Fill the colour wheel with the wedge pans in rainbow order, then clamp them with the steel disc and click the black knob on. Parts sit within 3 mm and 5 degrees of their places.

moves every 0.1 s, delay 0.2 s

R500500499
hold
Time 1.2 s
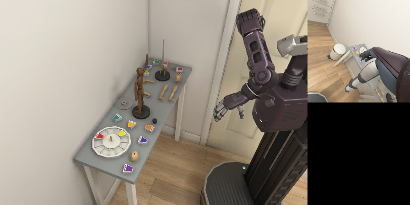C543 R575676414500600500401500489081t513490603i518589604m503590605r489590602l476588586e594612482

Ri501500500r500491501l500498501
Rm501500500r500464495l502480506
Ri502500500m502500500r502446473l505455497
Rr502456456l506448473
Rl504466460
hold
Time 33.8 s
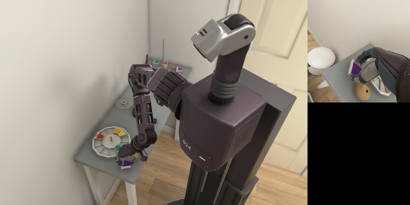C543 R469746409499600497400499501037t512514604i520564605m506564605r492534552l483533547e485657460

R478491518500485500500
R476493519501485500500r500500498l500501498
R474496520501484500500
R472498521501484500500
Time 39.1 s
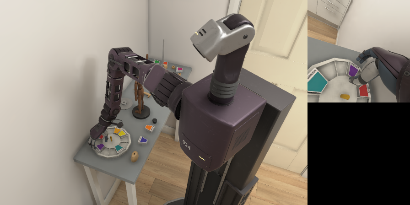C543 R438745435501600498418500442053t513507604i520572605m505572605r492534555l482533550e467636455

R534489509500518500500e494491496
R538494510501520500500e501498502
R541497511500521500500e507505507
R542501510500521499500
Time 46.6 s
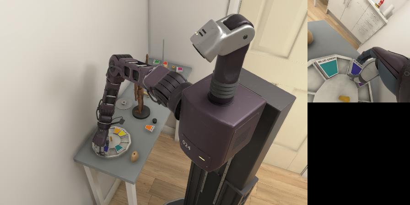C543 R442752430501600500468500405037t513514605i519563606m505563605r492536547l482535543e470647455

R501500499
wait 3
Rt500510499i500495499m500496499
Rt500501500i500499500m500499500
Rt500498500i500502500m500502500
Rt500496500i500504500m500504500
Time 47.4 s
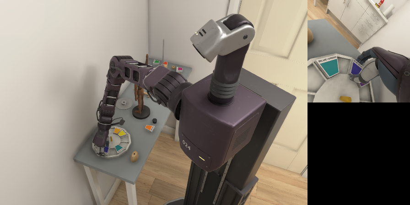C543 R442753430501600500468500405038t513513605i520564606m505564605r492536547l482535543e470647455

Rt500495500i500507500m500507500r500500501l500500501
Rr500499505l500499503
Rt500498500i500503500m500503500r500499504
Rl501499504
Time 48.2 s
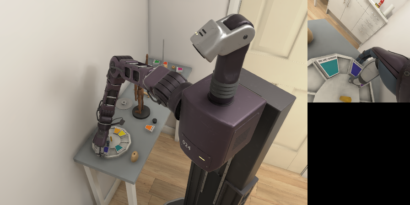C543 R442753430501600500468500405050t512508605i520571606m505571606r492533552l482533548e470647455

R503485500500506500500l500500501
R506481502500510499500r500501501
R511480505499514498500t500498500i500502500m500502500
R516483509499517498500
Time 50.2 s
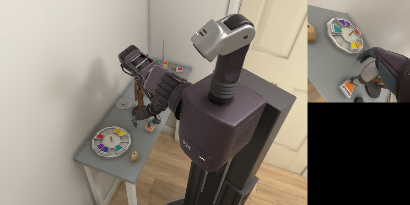C543 R490745464503599511402501520053t512507605i520572606m505572606r492534555l482533550e481644463

R510504505504509499500
hold
R501500499
R500499498
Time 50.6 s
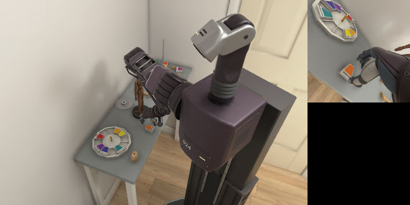C543 R496746468507598517407500536053t512507605i520572606m505572606r492534555l482533550e484646464

hold
hold
R500501499
R499503499
R499509498500501500500
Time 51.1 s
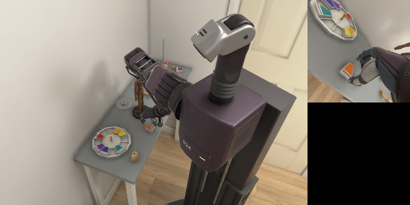C543 R496746468507598517407500536053t512507605i520572606m505572606r492534555l482533550e484646464

R499514498e505511499
R500518499
R500517499t500504500i500497500m500495500
R500512499
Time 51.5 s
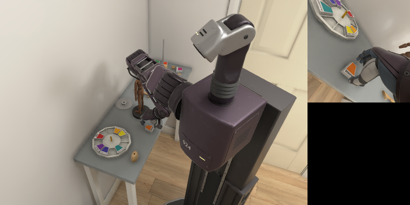C543 R496751468507598517407500537053t512507605i520572606m505572606r492534555l482533550e486650464

R500507498m500495500
Rt500504500i500497500m500495500
Ri500496500m500494500
Rt500504500m500494500
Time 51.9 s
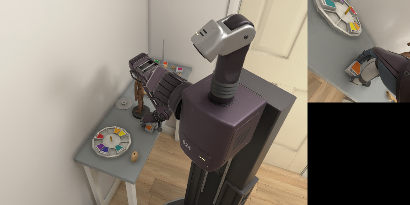C543 R496755468507598517407500537045t512511605i520569606m505567606r492534555l482533550e489652464

R500498499t500499500i500495500m500499500
R499491498499497500500i500495500
R497483497497493500500i500494499
R491477495495488500500i500494499
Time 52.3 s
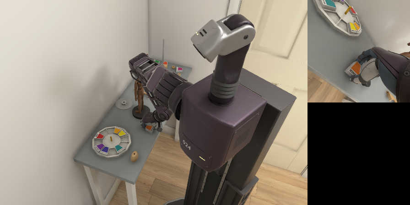C543 R496754468507598517407500536041t512511605i520564606m505564606r492534555l482533550e488652464

R486476492494485499500t501507499i500497499m500496499
R479477487494481498500t501516498i500495499m500493498r500500498l501501498
R474479484495477498500t502522496i499493498m500490497
R467481481495473497500t501519496i499491498m500492497r500500497
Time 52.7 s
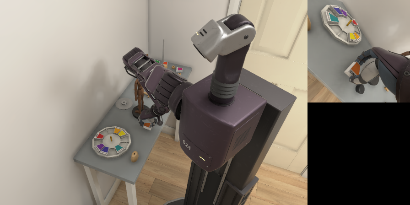C543 R491745465506599511402504518038t513511605i520562605m505562605r492534555l482533550e480643463

R464483480496470497500t501519496i499489498m500490497l500500498
R460486480497468496500r500500498
R460489480498467496500r500500498l500500498
R459491482499466496500
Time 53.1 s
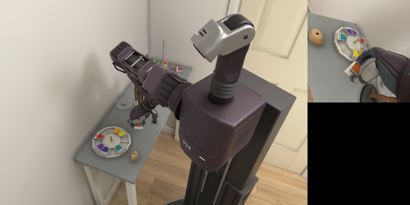C543 R478739458506600508402508479037t513512604i520562605m505562605r492534552l482533547e469634457

R459493485500464497500i499490498r500500498l500501498
R460496489500463499500
R463499494500463500500r500500498l500501498
R467501499499463502500
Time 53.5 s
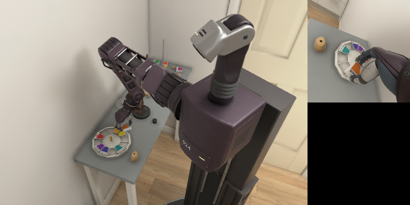C543 R462736452506599510423511437037t512512604i520561605m505562605r492534550l482534545e462627451

R470503504499463503500
R475506507499464504500r499501499l500501499
R480509510499466504500
R485512512498468505500
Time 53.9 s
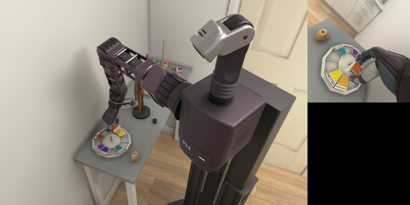C543 R449738454498599510461508408037t512512604i520561605m505562605r492534548l482535544e463629452

R490514514498470506500
R496516514497474506500t502519496r500501499
R500516513497478506500
R504515511497482505500
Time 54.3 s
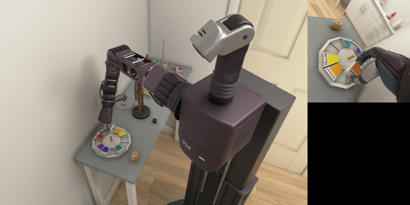C543 R444743459487599504499504400037t512512604i520561605m505562605r491535547l482536543e471641457

R505512509497487504500
R504507504498493503500
hold
hold
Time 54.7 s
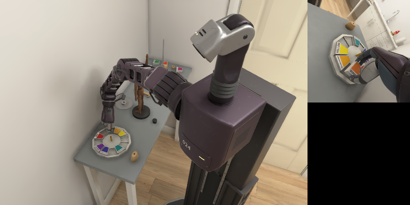C543 R445748462482598496518500402037t513512604i520561605m505562605r491535547l482536543e477654457

hold
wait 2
R501500498500499500500
R501502497
R500505496
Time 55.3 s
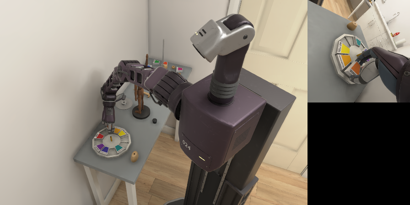C543 R445748462481598496518500402037t513512604i520561605m505562605r491535547l482536543e477654457

R500507496
R500509498
R501509498
R501507498
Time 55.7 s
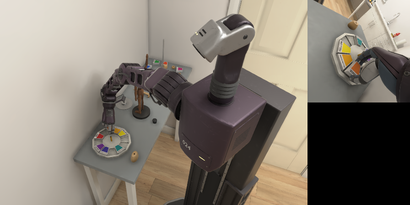C543 R445751462481598496519500402037t513512604i520561605m505562605r491535547l482536543e478659455

hold
hold
hold
Rt501510499i499495499m500495499
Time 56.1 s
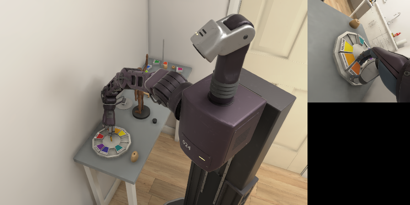C543 R445753462481598496519500402037t513512604i520561605m505562605r491535547l482536543e478662454

Rt500501500i500500501m500499500
Rt500498500i500502500m500502500
Rt500496500i500504500m500504500
Rt500495500i500509500m500508500r500500501l500500501
Ri500509500r500499505l501497503
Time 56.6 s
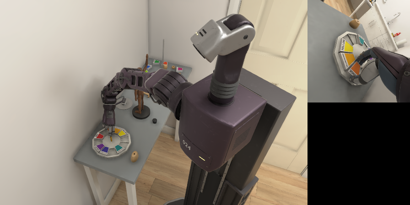C543 R445753462481598496519500402041t513510604i520562605m505563605r491535547l482536543e478662454

Rt500501500i500509500r500499504l500499503
Rt500502500i500506499l501498504
Rr500500502l500499503
Ri500502500l500499503
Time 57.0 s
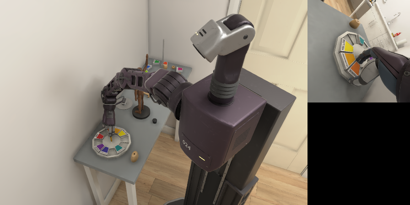C543 R445753462481598496519500402051t513507604i520571605m505570605r492534551l482534546e478662454

R500495499501501499500i500498500r500500502
R500488499503503498500i500497501r500500502
R500480497504506496500i500497500l501500501
R502473493505509494500r500500502
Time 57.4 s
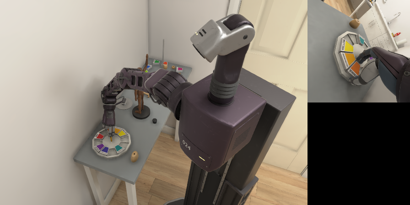C543 R445752462482598497518500402051t513508604i520573605m505570605r492534553l482533549e478659455

R506470488506512492500t500499500i500501500m500501500
R511470482506515490500i500501500
R519474478504518490500
R526476477502520492500m500501500
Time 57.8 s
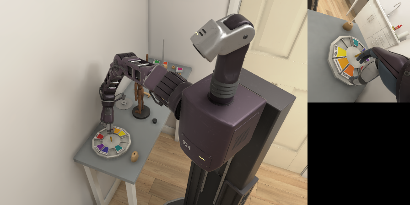C543 R446743460490599506506507400051t513508604i520571605m505571605r492534555l482533550e469638456

R534479479501522494500
R539482481500524496500
R543485484500526498500
R545488488500526500500
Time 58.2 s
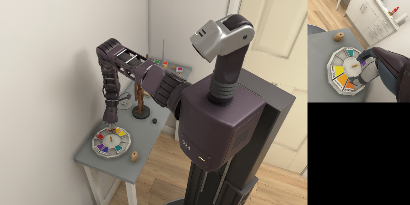C543 R457734452502599510480511403052t513507604i520572605m505572605r492534555l482533550e459625448

R547491491499525502500
R547495494499524503500
R545497497499523503500
R540498500499521503500
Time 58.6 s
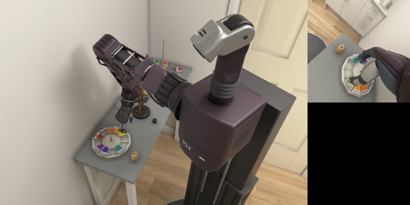C543 R474730448505600508449510415052t513507604i520572605m505572605r492534555l482533550e461625450

R533499501500517504500
R526500500500513504500
R517500500500509502500
hold
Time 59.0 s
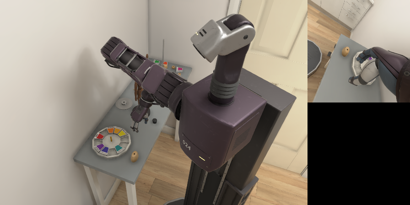C543 R489729448502600507428506431052t513507604i520572605m505572605r492534555l482533550e467631456

hold
R500500498
hold
hold
B496497498
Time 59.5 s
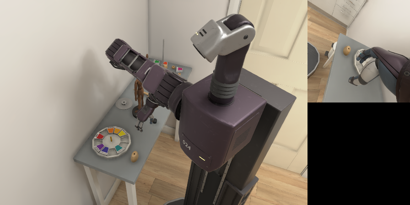C543 R492729449501600506424505435052t513507604i520572605m505572605r492534555l482533550e468632457

B489492495
B480486490
B472481486
R502500503500500501500 B465476483
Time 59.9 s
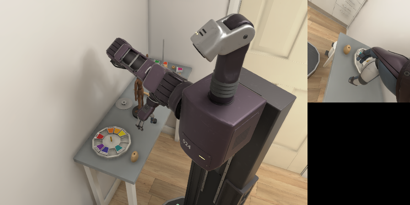C543 R494729453502600507423506436052t513507604i520572605m505572605r492534555l482533550e471632463

B459471480
B453466477
B449464474
B444461472
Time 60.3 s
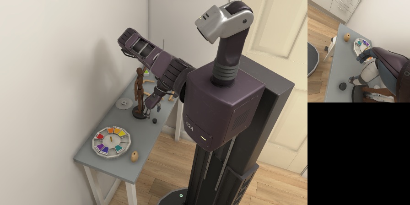C543 R504729476501600507420505441052t513507604i520572605m505572605r492534555l482533550e481632486

B441460471
B439459471
B440459471
R500499497 B440458471
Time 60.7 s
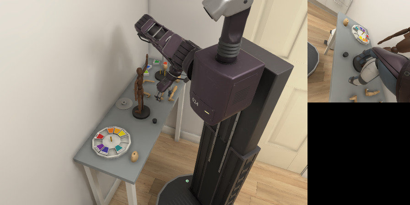C543 R520729508502600506415505447052t513507604i520572605m505572605r492534555l482533550e498632519

B443461472
B446463473
B450465475
B455468478
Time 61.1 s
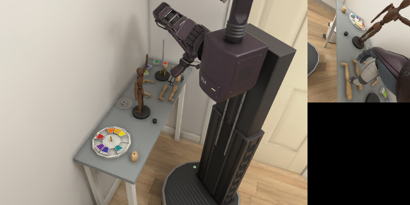C543 R539729538502600506411505454052t513507604i520572605m505572605r492534555l482533550e518632551

B462473481
B469478484
B476483488
B484489493
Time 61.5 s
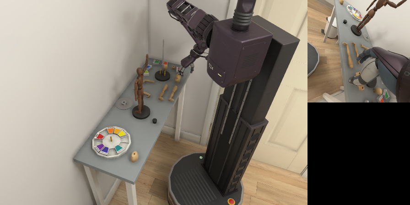C543 R553729558503600506409505460052t513507604i520572605m505572605r492534555l482533550e533632573

B493495497
hold
hold
hold
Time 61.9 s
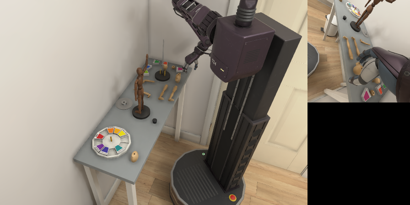C543 R557729563503600506408505461052t513507604i520572605m505572605r492534555l482533550e537632578

hold
hold
hold
hold
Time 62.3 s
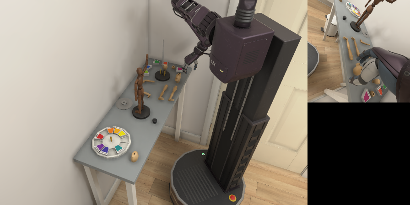C543 R557729563503600506408505461052t513507604i520572605m505572605r492534555l482533550e537632578

hold
R498502504500502500500
R496504510500504500500
R494507518500507501500
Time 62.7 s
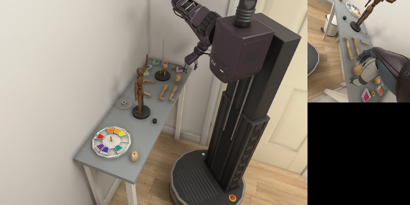C543 R557729563503600506408505461052t513507604i520572605m505572605r492534555l482533550e537632578

R492510523501510501500
R490513529502512502500
R489515533502514502500
R488516536503515502500
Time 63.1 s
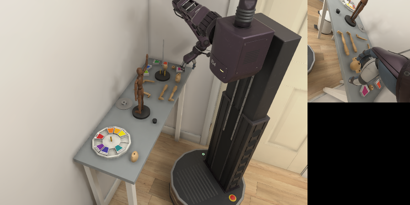C543 R554733572502600506404504473052t513507604i520572605m505572605r492534555l482533550e538634578

R488516536504516502500
R488517536505515502500
R489516534505514502500
R489515531505513501500
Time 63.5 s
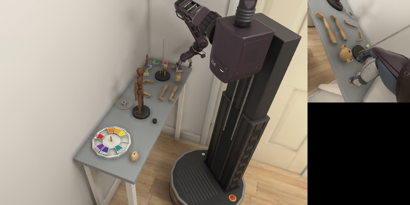C543 R549740587501600510400502493052t513507604i520572605m505572605r492534555l482533550e542638579

R491514527505512501500
R493511521505509500500
R495507514504506500500
R497503507503503500500
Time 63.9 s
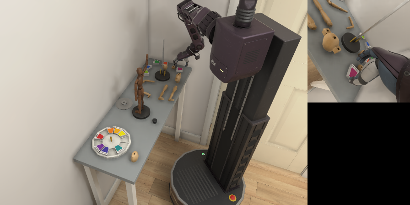C543 R546746598502599515400500508052t513507604i520572605m505572605r492534555l482533550e545642579

hold
hold
R500499499500500500500
hold
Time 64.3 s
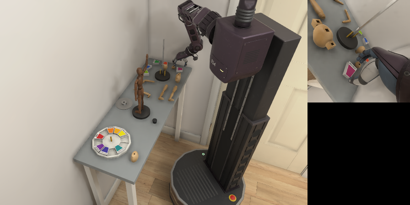C543 R545747600502598518401500511052t513507604i520572605m505572605r492534555l482533550e545642579

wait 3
R499499498
R499500498
hold
R499500499
hold
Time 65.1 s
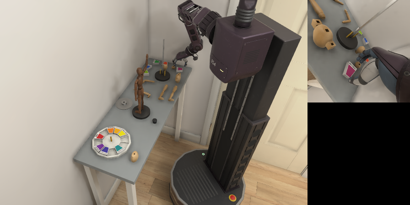C543 R545747600502598517401500511052t513507604i520572605m505572605r492534555l482533550e545643579

hold
R499501499
R500503499
R500509499
R500513499
R500516499
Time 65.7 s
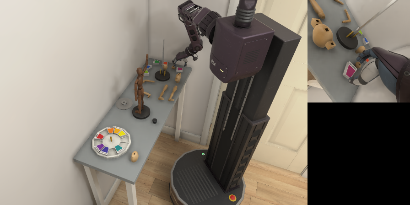C543 R545748600502598517401500511052t513507604i520572605m505572605r492534555l482533550e546644579

R499516499t500506500i500494500m500495500e506516497
R500512499
R499507499m500495500
Rt500504500i500495500m500495500
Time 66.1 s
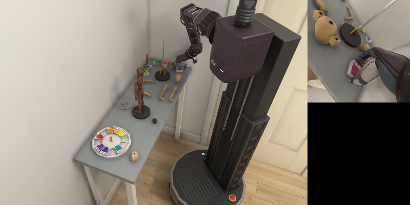C543 R545754600502599517401500511047t513510604i520569605m505570605r492534555l482533550e549649578

Rt500504500i500495500m500495500
Rt500499500i500500501m500498500
R499497498t500506499i500498500m500498499
R499485496499499500500t501514498i499495499m500495498r500500498l500500498
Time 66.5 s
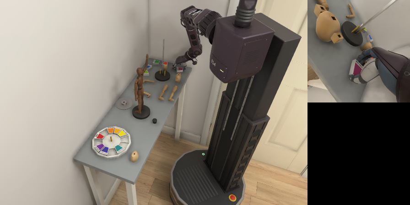C543 R545755600502598517401500511039t513512604i520564605m505565605r492534555l482533550e549650578

R497472492497497499500t501519496i499491498m500493498
R495465484495493498500t501518497m500492498r500500498l501500498
R492465475493490498500t501518496i499490498m499491498r500500498l501500498
R489470466490487497500r500500498
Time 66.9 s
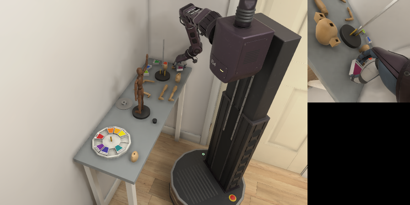C543 R544748599502599515400501509037t513515604i520564605m506565605r492534553l482533548e544642579

R487476458488485496500r500500498l500500498
R484481451487482494500m500491498r500500498l500500498
R481484445487480493500
R477489440487479491500r500500498l500500498
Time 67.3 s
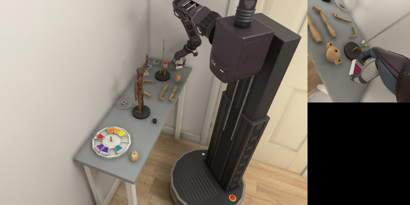C543 R541738585505600503401505491037t513514604i520564605m505564605r492534551l483533546e535632577

R476494437488478489500
R474497436489477487500
R473498435490476486500r500501498l500501499
R474498435493477486500
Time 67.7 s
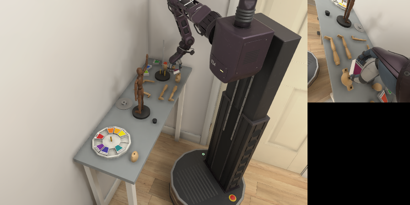C543 R533734563519598491408514463037t513514604i520564605m505564605r492534549l482533544e528624574

R476497437496479488500
R479494440499481491500
R483491444502484495500
R490488451503488499500
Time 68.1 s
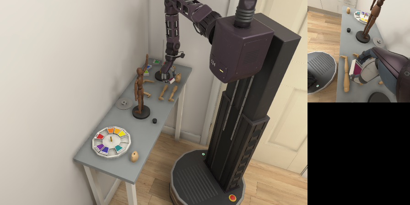C543 R524733538539592491427525436037t513514604i520564605m505564605r492535548l482534543e526623573

R496486459504492502500r499501499l500501499
R501484464505495504500
R505481468505497507500
R507481472505499510500
